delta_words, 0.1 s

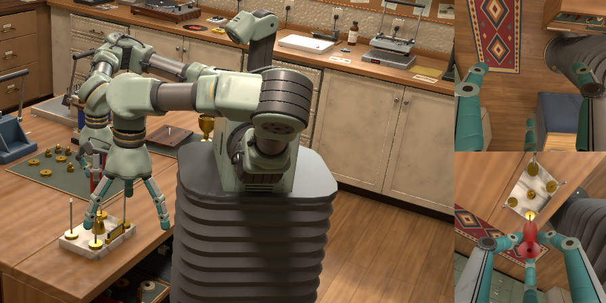R -289 763 1453, 0 100 1, 94 1 -35, 25, tips 0 -21 146, 17 10 146, -18 11 146. L -139 604 1007, 0 100 0, -12 0 99, 142, tips 0 82 147, 71 -41 147, -71 -41 147. Base. Camera 1019, 4 41 91, 100 -9 0

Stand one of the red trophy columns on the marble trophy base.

R right 1 down 3 near 10 tipaway 0 close 15t500514494i483490491m517490491 L away 1 tipaway 0 B500500500
